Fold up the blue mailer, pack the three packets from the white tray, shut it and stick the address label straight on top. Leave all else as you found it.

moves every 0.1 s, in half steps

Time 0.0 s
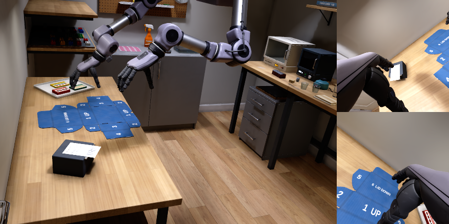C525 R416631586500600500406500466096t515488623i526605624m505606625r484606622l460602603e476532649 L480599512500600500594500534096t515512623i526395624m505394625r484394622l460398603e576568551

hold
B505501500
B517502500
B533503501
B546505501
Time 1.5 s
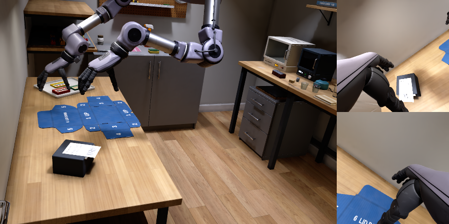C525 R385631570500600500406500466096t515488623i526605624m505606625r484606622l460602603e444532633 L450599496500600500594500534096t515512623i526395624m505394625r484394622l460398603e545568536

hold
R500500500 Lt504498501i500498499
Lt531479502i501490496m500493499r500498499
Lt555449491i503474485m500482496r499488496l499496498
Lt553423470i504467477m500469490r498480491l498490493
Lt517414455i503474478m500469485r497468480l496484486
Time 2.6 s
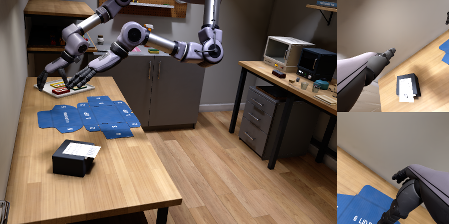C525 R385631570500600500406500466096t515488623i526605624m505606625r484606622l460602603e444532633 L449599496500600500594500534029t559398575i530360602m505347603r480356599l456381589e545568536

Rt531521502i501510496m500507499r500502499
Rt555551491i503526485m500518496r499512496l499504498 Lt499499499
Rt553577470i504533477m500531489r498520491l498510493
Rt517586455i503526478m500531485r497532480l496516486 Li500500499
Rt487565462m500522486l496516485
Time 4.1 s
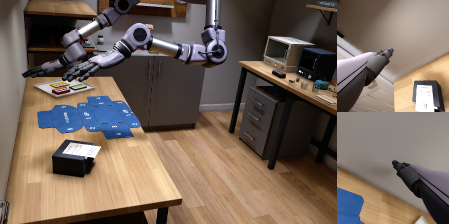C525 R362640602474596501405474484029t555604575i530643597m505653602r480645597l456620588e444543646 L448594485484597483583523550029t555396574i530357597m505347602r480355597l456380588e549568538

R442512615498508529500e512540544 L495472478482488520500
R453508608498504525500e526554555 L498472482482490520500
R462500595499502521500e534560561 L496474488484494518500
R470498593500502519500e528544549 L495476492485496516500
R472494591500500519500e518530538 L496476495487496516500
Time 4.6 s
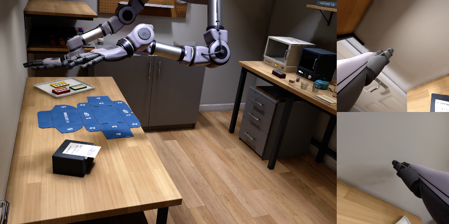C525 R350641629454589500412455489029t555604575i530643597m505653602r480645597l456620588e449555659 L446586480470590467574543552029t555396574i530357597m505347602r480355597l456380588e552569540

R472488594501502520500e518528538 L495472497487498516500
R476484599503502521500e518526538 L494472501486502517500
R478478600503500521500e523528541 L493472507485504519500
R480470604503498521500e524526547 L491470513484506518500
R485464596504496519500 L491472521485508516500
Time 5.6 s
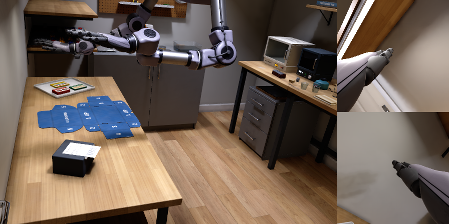C525 R341624674428570499432430479029t555604575i530643597m505653602r480645597l456620588e462567682 L441572489442568455562573529029t555396574i530357597m505347602r480355597l456380588e560569543

R515456531503484509500 L491496547491520506500
R519456522505484508500 L491500551492522505500
R525458514505482508500 L492506557495524504500
R530462505504482505500 L495508559496524502500e516498505
R534466496504482501500 L498516561496524499500e519492496
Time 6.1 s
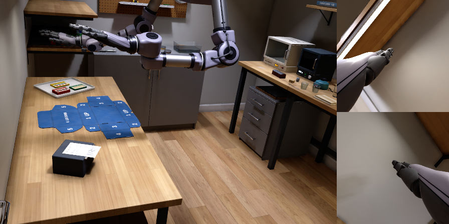C525 R347613679425565491441427466029t555604575i530643597m505653602r480645597l456620588e471571693 L439572503431562463563577512029t555396574i530357597m505347602r480355597l456380588e563569546

R539470487506480499500 L500522562498526496500e519492496
R541476484506480499500 L502528563500526493500
R546480480505482496500 L506532564501526491500
R552486474504482493500 L511540564500526488500
R555490474505484492500 L513544564502526487500
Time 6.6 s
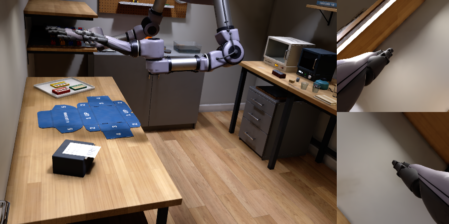C525 R359607674429569483445431453029t555604575i530643597m505653602r480645597l456620588e482573703 L440581520429567478569572496029t555396574i530357597m505347602r480355597l456380588e568568547

R557492471505484492500 L516548563504524483500
R563496465505482492500 L522552562503524481500
R573500454505476489500 L527558561503522478500
R583504446503472488500 L529560557504522476500
R595512442505468484500 L534562553505520474500
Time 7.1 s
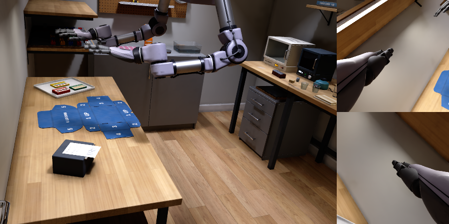C525 R377607663439576475449439440029t555604575i530643597m505653602r480645597l456620588e492572711 L446595537439579493579559482029t555396574i530357597m505347602r480355597l456380588e572568549

R604520443506466480500 L541566551506518473500
R611530451507466474500 L547568549505518470500
R619538461511468469500 L552568546504516469500
R626546472517472463500 L558568540503514466500
R632554484523476460500 L563572539504512464500
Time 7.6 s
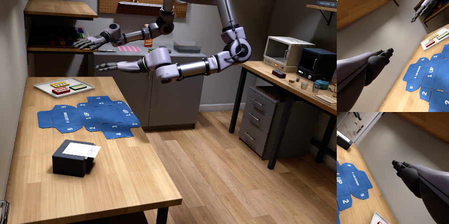C525 R408616651467590471456458421029t555604575i530643597m505653602r480645597l456620588e503570718 L460614550462593503588537471029t555396574i530357597m505347602r480355597l456380588e576566551

R629558500526480460500 L566568531504510464500
R613552509525486461500 L560560525503508466500
R567532510516492475500 L536534514501504479500
L511510505
R502500501
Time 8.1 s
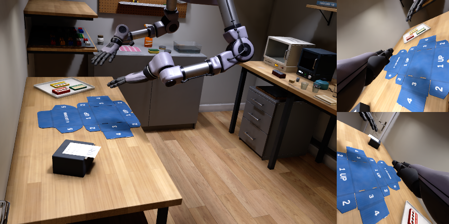C525 R431626652492599485457483411029t555604575i530643597m505653602r480645597l456620588e509568722 L472626556483598506593518466029t555396574i530357597m505347602r480355597l456380588e578566552

hold
R500502500 L498502499
R498510499e500510500 L498508499e498510499
R500522500e500524500 L500522500e499522497
R500536500e500538500 L500536500e501536498
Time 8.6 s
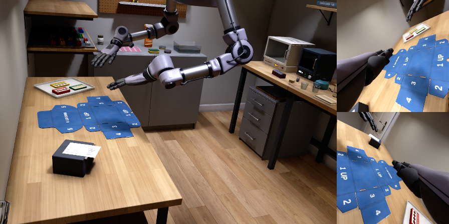C525 R431629652493599484457483411029t555604575i530643597m505653602r480645597l456620588e509570722 L472629555483598506593518466029t555396574i530357597m505347602r480355597l456380588e578568552

R500546500e501544498 L500546500e499544502
R500556500e503548492 L500556500e496548507
R500552500e503546495 L500554500e497548505
R500542500e500542500 L500542500e500542500
R498540499e500542500 L498540499e501542498
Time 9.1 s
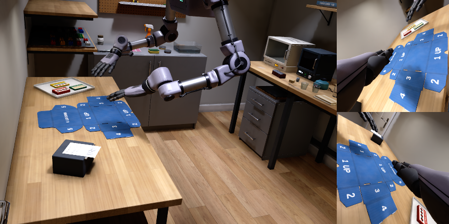C525 R431642652493598484457483411029t555604575i530643597m505653602r480645597l456620588e509582721 L472642555483598506593518466029t555396574i530357597m505347602r480355597l456380588e578580553

R500542500e500542500 L500542500e501542498
R500542500e500542500 L500542500e500542500
R500540500e500542500 L500540500e501542498
R500540500e500542500 L500540500e501542498
R500544500e500542500 L500542500e500542500
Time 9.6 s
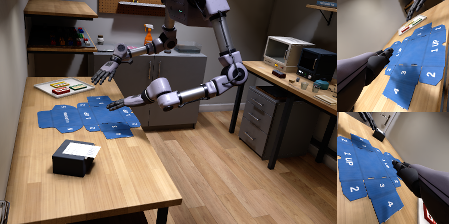C525 R431653652493598484457483411029t555604575i530643597m505653602r480645597l456620588e509593721 L472653555483598506593518466029t555396574i530357597m505347602r480355597l456380588e578591553

R500540500e500540500 L500540500e500540500
R500538500e501540503 L500538500e501540498
R500530500e500540507 L500530500e503538492
R500518500e500526507 L500518500e503526492
hold
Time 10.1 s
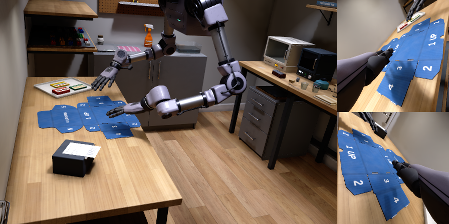C525 R431661652493598484457483411029t555604575i530643597m505653602r480645597l456620588e509603722 L472661555483598506593518466029t555396574i530357597m505347602r480355597l456380588e578600551

hold
hold
hold
hold
R500538500 L502538501
R502574501 L502574501
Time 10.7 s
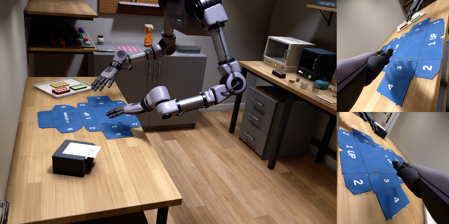C525 R431663652493599484457483411029t555604575i530643597m505653602r480645597l456620588e509603721 L472663555483598506592518466029t555396574i530357597m505347602r480355597l456380588e578601553

R504584501 L502584501
R502572501 L500572500498500499500
R498554499 L500554500
R500538500 L500538500
R500520500 L500520500
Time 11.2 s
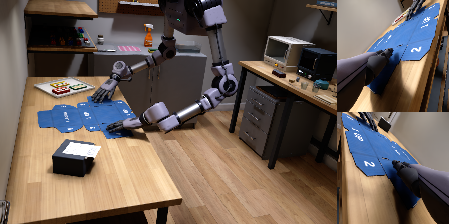C525 R431680652493598484457482411030t555604575i530643597m505655600r480645597l456620588e509607712 L472680556483598506593518466030t555396574i530357597m505345600r480355597l456380588e572606561

Ri500500501 Li500500501
Rm500497504 Li500501502m500503504r500501501
Lr500501502
Ri500500499m500496505r500499502 L502506501i500500499m500504505
R502508501i500499501 L503510502i500500499
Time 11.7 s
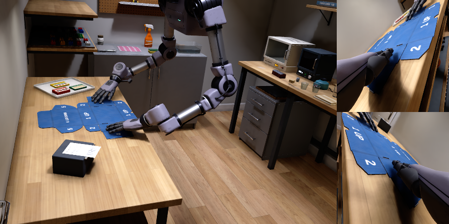C525 R431680652491598483457481412031t555604575i530644596m505656599r480646596l456620588e510607711 L472680556482598506592519467031t555396574i530356596m505344599r480354597l456380588e572606562

R506512502i500499500 L506512502i500502502m500505506
R520512506i500498502m500495506r500499501 L517512504
R532510509r500498502 L527510506m500506507
R543510511505500496500m500494507r500498502 L538510508i500503503
R546510513i500498503r500499501 L539510509i500503504m500507508
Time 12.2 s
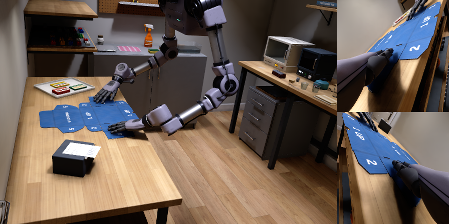C525 R435681653491598482456480412032t555604575i530644595m505656598r480646596l456620588e514607712 L475681556481598506592520467031t555396574i530356595m505344598r480354596l456380588e574605563

R543508514507500497500i500497503m500493508r500497503 L539510509499504494500
R543508514507500497500i500497504m500492509 L539510509m500508509r500502502
R543510514i500496504r500496504 L538510508m500509510
R545510515505500496500m500491510 L538510508498502492500r500503502
R543510514i500496504m500490510 L539510509498504492500m500510510r500503502
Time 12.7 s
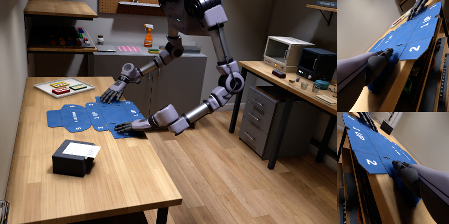C525 R443680655490598482455480413031t555604575i530644596m505656599r480645597l456620588e521604715 L482680558481598507592520466031t555396574i530356596m505344599r480355597l456380588e580603564

R545510515i499496505m500490511r500496504 L542510508m500510511r500501500
R545510515m500490511 L542512508m500510511r500500498
R546512513505500496500m500490511 L541512507m500510511r500499497
R546512513m500489511 L539512509m500511511r500498496
R546512513 L541512510498502492500r500498495
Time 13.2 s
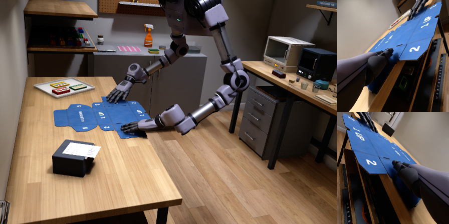C525 R452680657490598482454479414030t555604575i530643597m505655600r480644598l456620588e529601717 L489680560481598507591520465031t555396574i530356597m505345600r480355597l456380588e586600564

R547512516508500495500m500489511 L541512510498504492500r500497494
R543512514i500497503r500498503 L538510508m500512512r500498496
R533512512m500489511 L530510505m500513513r500501502
Lm500513513
Rm500488512 Lm500514514r500503505
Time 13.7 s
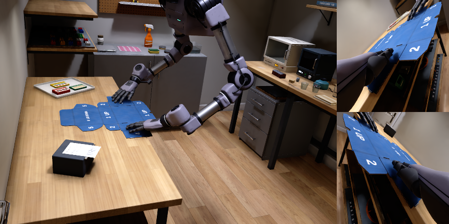C525 R458680659490598482453479414030t555604575i530643597m505654601r480644598l456620588e534599718 L494680561481598507591520464031t555396574i530356596m505345600r480353595l456379588e589598565

Ri500498503
R511510505 L512508500
R514492504 L510492499m500515514r500500499
R511474505i500498502m500488512 L509474501i500503502m500515514
R492466512502494497500i500500499m500489510r500500501 L516470513499502494500i500501501r500501500
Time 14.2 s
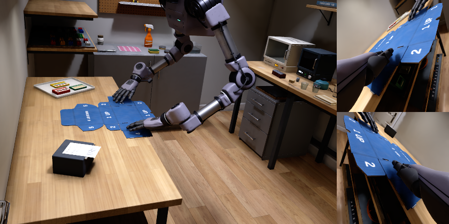C525 R459678660491598483454481413026t555604575i530641600m505648607r480642600l456621588e534597721 L495678561483598507591519463026t555396574i530359599m505352607r480355596l456379587e591596563

R464468522498488499500i500502498m500492507r500502498 L520476532501502498500i500499498m500510509r500501501
R429476532496480502500i500502498m500504496r500502497 L530488560502506501500i500498498
R405484536495474504500i500501499m500510491 L539498583502508504500m500495496
R392490530494476506500m500510491 L539506597501512506500m500488489
R390492519496480507500i500500499m500506494 L536510602504516505500m500488488
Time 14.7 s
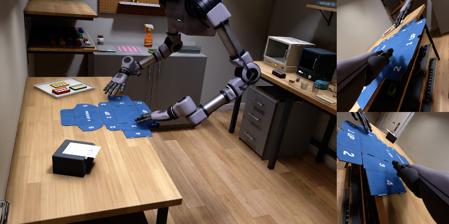C525 R441672666492597478470477408027t555604575i530642599m505651605r480644598l456621587e516599728 L503675577481598509589521458025t555396574i530357597m505355610r480356597l456379587e598592575

R391496506496484507500i500499500 L533516596504518505500m500492492
R392500494497486508500 L529522581502516504500
R391504484500486512500i500503495 L518528557502510501500l500500499
R395506474500488514500 L509530530
R399512461500490519500 L503530509
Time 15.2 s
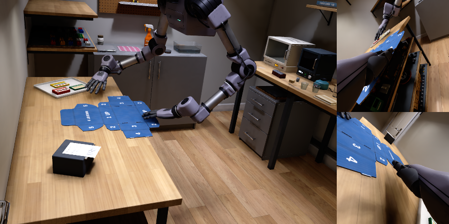C525 R413672665486596474485472405028t555604575i530640601m505653602r480644597l456621587e491604717 L509681595480597512583524449030t555396574i530357597m505346601r480356597l456381589e597592591

R407520452500490522500 L503530502l500500499
R427522440503492521500 L502522501
R446520429503494521500i500499500l500500499 Lr500501502l499497496
R477518418502496518500i500503496 Ll499496494
R497514410503496514500l500500499 Ll499495494
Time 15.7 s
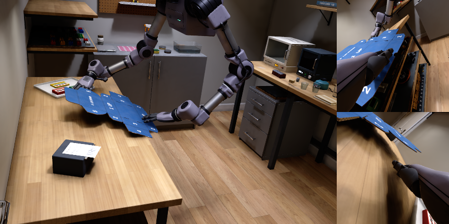C525 R395677648471592474497471404027t555604575i530639603m505653602r480644597l456619589e476607699 L509685596479597512583524450029t555396574i530357597m505347602r480354596l456381589e595593592

R510506418502496508500l500500499 L501496498
R515502433501496506500 L500488500l499498497
R511502464l499503496 L494472501502496501500l500500499
R504500486 L484460499502490501500
Ri500499500l499503496 L462462492502484504500l500501500
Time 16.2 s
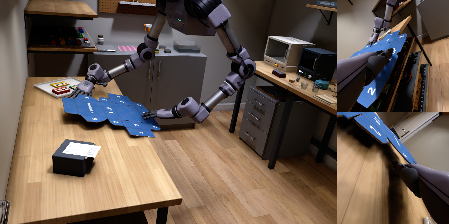C525 R397678634468591474500473404028t555604575i530640601m505653602r480644597l457618590e478608691 L508679595479597512584525452029t555396574i530357597m505347602r480356598l456381589e597591592

Ri500503496 L443476484502480504500l499497496
Rl499503496 L429490480502482504500r500500499l499497496
R500500500 L425500480501486503500
L439510484500492500500
Rl499503496 L460520488
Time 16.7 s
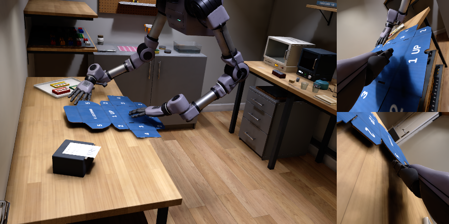C525 R397678634468591474500473404028t555604575i530640601m505653602r480644597l456619589e478609691 L491677591475596510589527464029t555396574i530357597m505347602r480356597l456381589e589597593

L483532494498498499500
Ri500499500 L495540497
Ri500502498 L502540501r500501501
Ri500503496 L504538501499500497500r500501502
Ri501505494 L505532503m500503504r500501502l500498497
